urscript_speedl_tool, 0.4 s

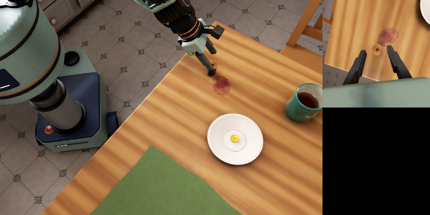R 108 662 480, 51 85 -12, -23 0 -97, 48. Camera 727, -6 89 44, 100 7 0

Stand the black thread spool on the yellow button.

speedl(in_tool([-0.013, 0.004, 0.087, 0.00, 0.00, 0.00]), a=5)
rq_move(101)
